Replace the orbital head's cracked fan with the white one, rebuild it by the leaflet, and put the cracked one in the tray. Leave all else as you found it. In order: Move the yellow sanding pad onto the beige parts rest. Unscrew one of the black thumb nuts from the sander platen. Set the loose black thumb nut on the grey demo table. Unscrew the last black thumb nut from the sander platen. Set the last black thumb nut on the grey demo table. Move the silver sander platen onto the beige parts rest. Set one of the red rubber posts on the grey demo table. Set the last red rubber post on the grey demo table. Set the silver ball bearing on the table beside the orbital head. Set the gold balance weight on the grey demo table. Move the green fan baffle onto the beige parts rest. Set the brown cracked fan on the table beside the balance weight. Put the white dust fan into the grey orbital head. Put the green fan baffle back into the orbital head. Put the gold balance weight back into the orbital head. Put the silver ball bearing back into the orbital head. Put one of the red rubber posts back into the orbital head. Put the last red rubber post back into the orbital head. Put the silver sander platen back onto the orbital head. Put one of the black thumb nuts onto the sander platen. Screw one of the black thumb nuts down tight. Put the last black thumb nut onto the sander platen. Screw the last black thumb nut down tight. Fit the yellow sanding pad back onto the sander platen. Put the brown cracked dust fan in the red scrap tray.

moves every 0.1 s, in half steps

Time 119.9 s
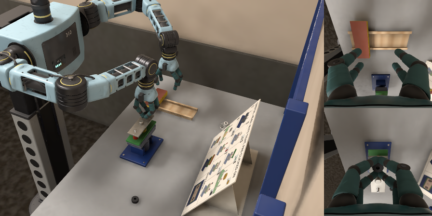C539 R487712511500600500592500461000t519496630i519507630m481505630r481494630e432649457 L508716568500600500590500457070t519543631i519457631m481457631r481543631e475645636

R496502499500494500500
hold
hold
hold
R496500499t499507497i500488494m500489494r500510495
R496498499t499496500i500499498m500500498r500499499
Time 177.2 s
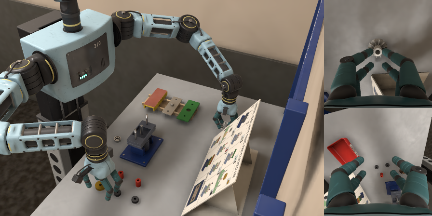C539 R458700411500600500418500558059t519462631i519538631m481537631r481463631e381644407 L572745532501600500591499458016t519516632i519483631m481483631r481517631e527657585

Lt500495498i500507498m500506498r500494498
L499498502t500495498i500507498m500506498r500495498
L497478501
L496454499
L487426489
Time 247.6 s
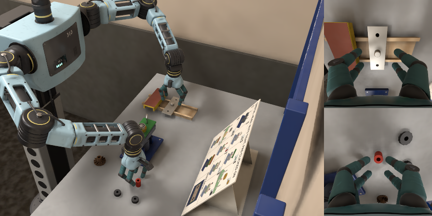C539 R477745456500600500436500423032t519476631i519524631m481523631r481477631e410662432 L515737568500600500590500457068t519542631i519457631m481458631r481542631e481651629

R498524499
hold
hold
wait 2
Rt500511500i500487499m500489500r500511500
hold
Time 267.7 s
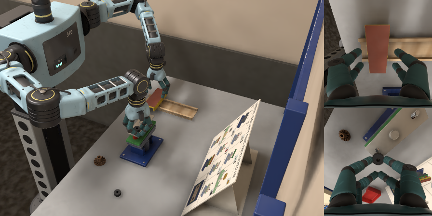C539 R480709481500600501593500538019t519483631i519519631m481506627r481494627e418647436 L495735578500600499590500456070t519543631i519457631m481457631r481543631e469651644

R495502496
hold
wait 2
R496502501
R494502504
R493502508
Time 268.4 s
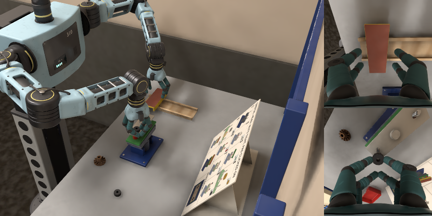C539 R480709481500600501593500538019t519483631i519519631m481506627r481494627e418647436 L495734577500600499590500456070t519543631i519457631m481457631r481543631e469651644

R492502512
R491502514
R491502514
R491502514498500499500
R492504510
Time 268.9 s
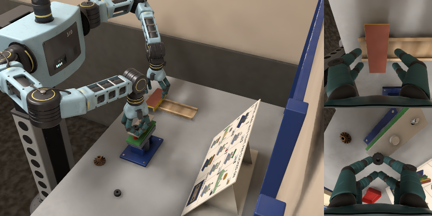C539 R478710484500600500593500537019t519483631i519519631m481506627r481494627e418647437 L495734577500600499590500456070t519543631i519457631m481457631r481543631e469651644

hold
R495506503
R496508501
R496512499
R498512499
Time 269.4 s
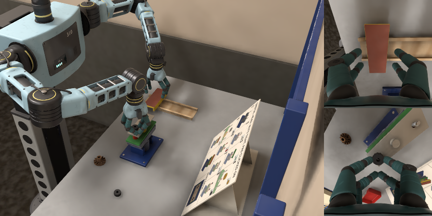C539 R478711485500600500593500538019t519483631i519519631m481506627r481494627e419647437 L495734577500600499590500456070t519543631i519457631m481457631r481543631e469651644

R498512499
R498512499
R496510499
hold
hold
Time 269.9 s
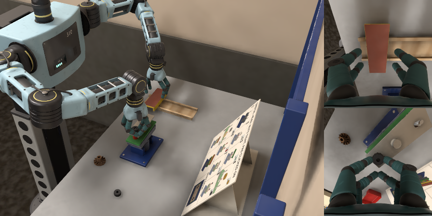C539 R478712485500600500593500538019t519483631i519519631m481506627r481494627e419648437 L495734577500600499590500456070t519543631i519457631m481457631r481543631e469651644

Rt500507498i500488496m500497499r500503499
R496502501t500502500i500497500m500499500r500501500
R493502508t500498500i500502500m500502500r500498500
R490502518t500496500i500504500m500504500r500496500
R487502525t500494500i500505500m500508501r500492501
R489500526i500505499m500511502r500489502
R492498518t500498500i500501500m500511503r500489503
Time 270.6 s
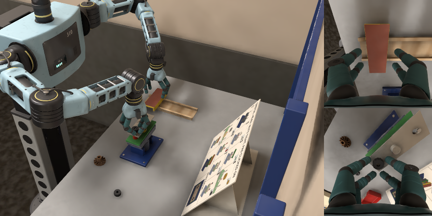C539 R477712488500600500593500537030t519477631i519524632m481513628r481487628e419648438 L495734577500600499590500456070t519543631i519457631m481457631r481543631e469651644

Rm500509503r500491503
Rm500506502r500494502
Ri500499500
L496502499
hold
Rt500506499i500494499m500495500r500504500
hold
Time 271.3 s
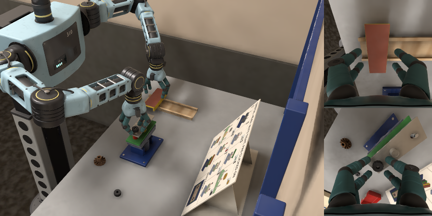C539 R476712489500600500593500538029t519478631i519523631m481522631r481478631e420648438 L495735577500600499590500456070t519543631i519457631m481457631r481543631e469651644

R498502499t500506500i500494500r500505500
Rt500504500i500495500m500495500r500505500
Rt500504500i500496500m500496500r500504500
Rt500505500i500495500m500496500r500504500
Ri500495500m500495500r500504500
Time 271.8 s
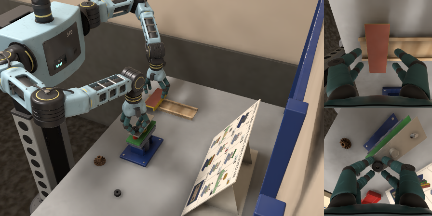C539 R477712489500600500593500538013t519486631i519515631m481515631r481485631e420648438 L495735577500600499590500456070t519543631i519457631m481457631r481543631e469651644

Rt500504500i500495500r500504500
Rt500505500i500495500m500496500r500504500
Rt500505500i500495500m500495500r500504500
Rt500505500i500495500r500504500
Rt500499500i500495500m500495500r500505500
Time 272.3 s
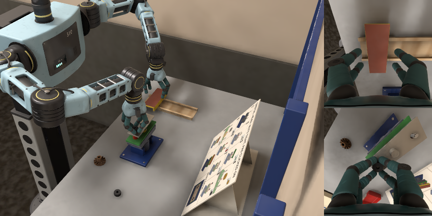C539 R477712489500600500593500538000t519492631i519508631m481509631r481490631e420648438 L495735577500600499590500456070t519543631i519457631m481457631r481543631e469651644

Rt500501499i500499499m500499499r500501499
Rt500505498i500493497m500493497r500507497
Rt500509496i500489494m500489494r500511494
Rt500508497r500511495
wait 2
R496500501500524500500
R496500501500566500500
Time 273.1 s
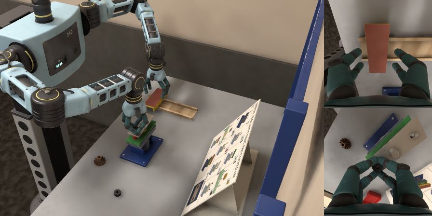C539 R477712489500600500594500535000t519494630i519506630m481506630r481493630e420648438 L495735577500600499590500456070t519543631i519457631m481457631r481543631e469651644

R496500501500606500500
R496500499500630500500t500506497i500489495m500491496r500509496
R498500499500638500500t500507497i500488494m500489495r500511495e502496501
R497500501500642500500t500509496i500486493m500488494r500512494
R497502501501642498500m500487494r500513494
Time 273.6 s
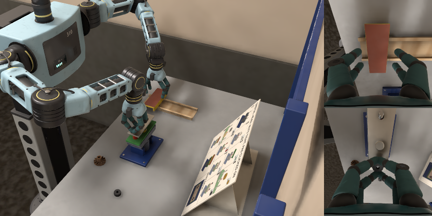C539 R477712489499600500589500454000t519496629i519503629m481503629r481497629e420648439 L495735577500600499590500456070t519543631i519457631m481457631r481543631e469651644

R497502501501642498500
R497500501501642498500i500488494
R497500501500644500500t499508496m500488494e502496501
R497502501500644500500
R498502499500644500500
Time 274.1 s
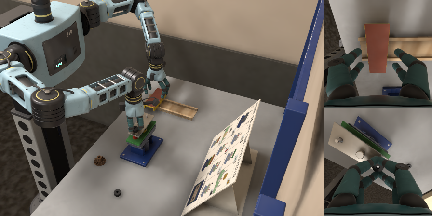C539 R476712489500600500510500400000t519496629i519503630m481504630r481497629e420648439 L495735577500600499590500456070t519543631i519457631m481457631r481543631e469650644

R498502499500644500500
R498502499500644500500
R497502501500644500500
R497502501500642500500e502494501
R497502501500642500500
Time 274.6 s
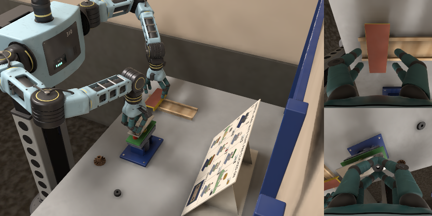C539 R476712489500600500421500438000t519496629i519503630m481504630r481497629e420648438 L495735577500600499590500456070t519543631i519457631m481457631r481543631e469650644

R498502499500642500500
R498502499500644500500
R498502499500644500500
R497502501500644500500
R498502499500642500500
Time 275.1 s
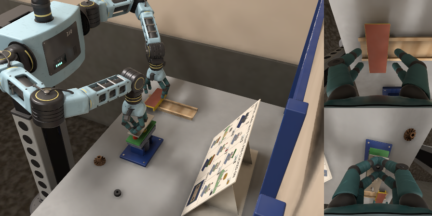C539 R476712489500600501406500533000t519496629i519503630m481504630r481497629e420648438 L495735577500600499590500456070t519543631i519457631m481457631r481543631e469650644

R498502499500642500500e504496501
R498502499500644500500
R498502499500644500500
R498502499500644500500
R498500499500642500500
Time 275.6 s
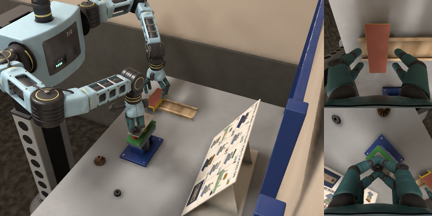C539 R476712489500600500476500597000t519496630i519503630m481504629r481497629e420648438 L495735577500600499590500456070t519543631i519457631m481457631r481543631e469651644

R498502499500642500500
R498502499500620500500e502496501
R498502499500578500500
hold
hold
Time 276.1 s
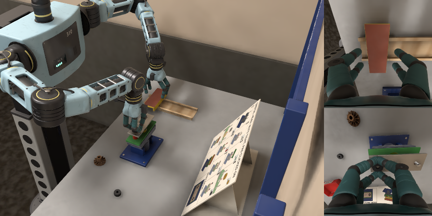C539 R477713489500600500547500588000t519496630i519503630m481503629r481497629e420648439 L495735577500600499590500456070t519543631i519457631m481457631r481543631e469650644

Rt500505498i500492496m500493497r500506497
hold
R496502499500492500500t500506498m500492496r500507497
R496502499500454500500t499502499i500497498m500497498r500503499
R496502499502410501500t499495500i500505500m500505500r500495500
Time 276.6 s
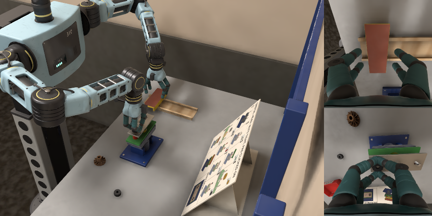C539 R477713489500600500542500591000t519497630i519503629m481503629r481496629e420648439 L495735577500600499590500456070t519543631i519457631m481457631r481543631e469651644

R496500499502374501500t499489502i500511502m500511502r500490502
R498500499500358500500t499488502i500512502m500512502r500489502
R498502499501352498500t500490501i500511502m500512502r500490502
R498502499501352498500t500496500i500505501r500495501
R496502499500352500500t500499500i500501500m500502500r500499500
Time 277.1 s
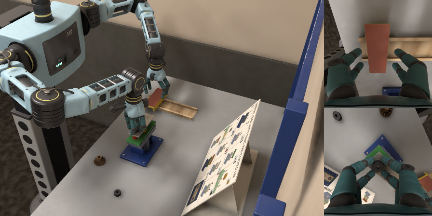C539 R477712489500600500452500588015t518484631i519516631m481516631r481485631e420648438 L495735577500600499590500456070t519543631i519457631m481457631r481543631e469651644

R496502499500352500500t500501500m500499500
R496502501500352500500e504494501
R497500501500350500500t500501500
R498500499501350498500
R498500499501352498500
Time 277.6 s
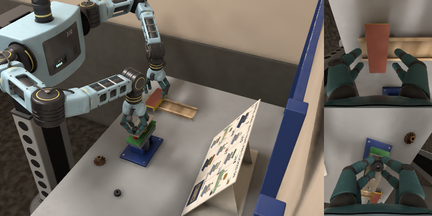C539 R477712489499600500400499503014t518485631i519515631m481515631r481485631e420648439 L495735577500600499590500456070t519543631i519457631m481457631r481543631e469651644

R496502499501352498500
R496502499500352500500
R496502499500350500500
R498502499500350500500
R498502499501352498500
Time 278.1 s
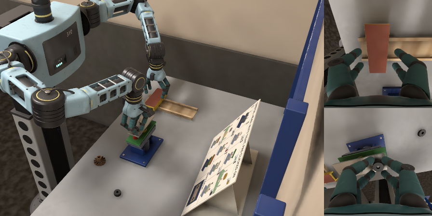C539 R476713489499600500447500415014t518485631i519515631m481515631r481485631e420648439 L495735577500600499590500456070t519543631i519457631m481457631r481543631e469651644

R498502499501352498500e503496499
R496500499501352498500
R496500499500352500500
R496500499500352500500
R498502499500352500500
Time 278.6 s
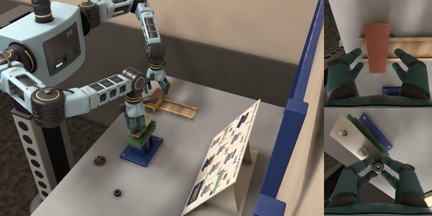C539 R476712489500600500546500411014t518485631i519515631m481515631r481485631e420648438 L495735577500600499590500456070t519543631i519457631m481457631r481543631e469651644

R498502499500350500500
R498502499500350500500
R496502499500350500500
R496502499500352500500e501494498
R496500499500352500500
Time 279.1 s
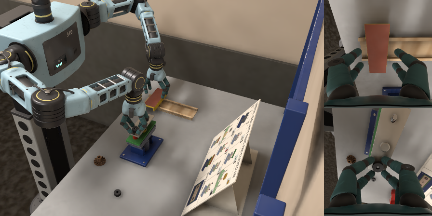C539 R476713489500600500600500495014t518485631i519515631m481515631r481485631e420648438 L495735577500600499590500456070t519543631i519457631m481457631r481543631e469651644

R498500499500360500500
R498500499500398500500
R498502499500442500500
hold
hold
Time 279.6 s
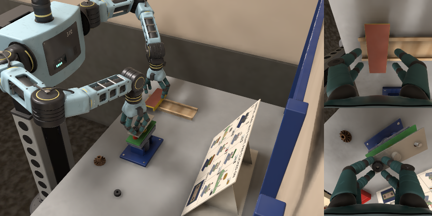C539 R477713489500600500582500557014t518485631i519515631m481515631r481485631e420648438 L495735577500600499590500456070t519543631i519457631m481457631r481543631e469651644

hold
hold
R496500499500506500500t500505500i500495500m500495500r500505500
R496500499500512500500
R496500499500522500500t500505500i500495500m500495500
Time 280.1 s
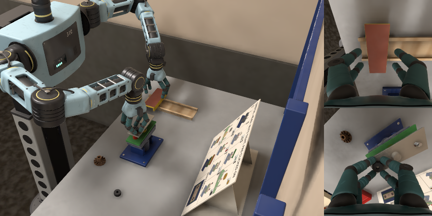C539 R476712489500600500584500554006t518489631i519512631m481511631r481489631e420648438 L495735577500600499590500456070t519543631i519457631m481457631r481543631e469651644

R496502499500534500500t500505500i500494500m500495500r500505500
R496502499500568500500t500505500i500495500m500495500r500505500
R498502499500602500500t500505500i500495500m500495500r500505500
R498502499500628500500t500501499i500498499m500498499r500502499
R498502499500640500500t500505497i500492496m500492496r500506497e502496501
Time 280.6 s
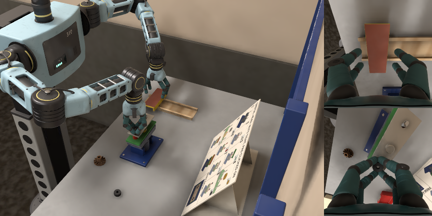C539 R476712489500600500600500498000t518493631i519507631m481508632r481493631e420648439 L495735577500600499590500456070t519543631i519457631m481457631r481543631e469651644

R498502499501644498500t500509495i500487493m500486493r500512494
R498502499501644498500t500511494i500484491m500483491r500515492
R496500499500644500500t500510495i500485492m500485492
R496500499500644500500
R498500499500646500500
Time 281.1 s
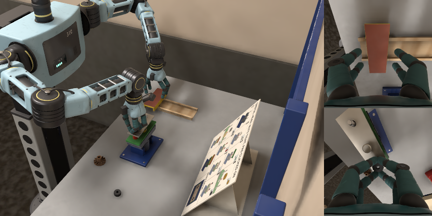C539 R476713489499600500552500415000t519494630i519505630m481506630r481495630e420648438 L495735577500600499590500456070t519543631i519457631m481457631r481543631e469650644

R498500499500646500500e502496501
R496500499500646500500
R496500499500644500500
R498500499500644500500
R497500501498644499500
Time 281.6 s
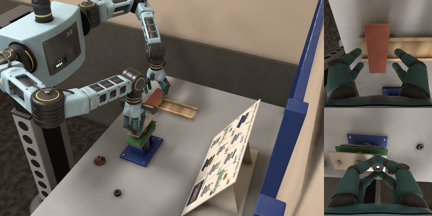C539 R477713489499600501455500411000t519494630i519505630m481506630r481495630e420648438 L495735577500600499590500456070t519543631i519457631m481457631r481543631e469651644

R497500501498646499500
R498500499500646500500e502496501
R498500499500646500500
R496500499500644500500
R496500499500644500500
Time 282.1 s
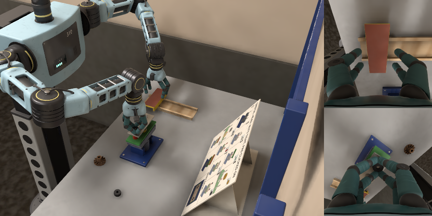C539 R476713489500600500400500491000t519494630i519505630m481506630r481495630e420648438 L495735577500600499590500456070t519543631i519457631m481457631r481543631e469651644

R498500499500644500500
R498500499500646500500
R498500499500646500500e502496501
R498500499500646500500
R498500499500644500500
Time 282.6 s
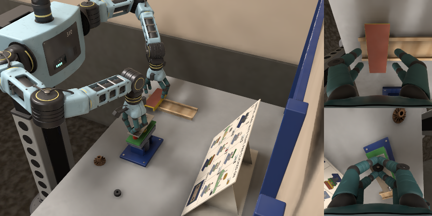C539 R476713489500600500440500580000t519494630i519505630m481506630r481495630e420648438 L495735577500600499590500456070t519543631i519457631m481457631r481543631e469651644

R498500499500644500500
R498500499500644500500
R496500499500646500500e503496499
R496500499500638500500
R498500499500600500500
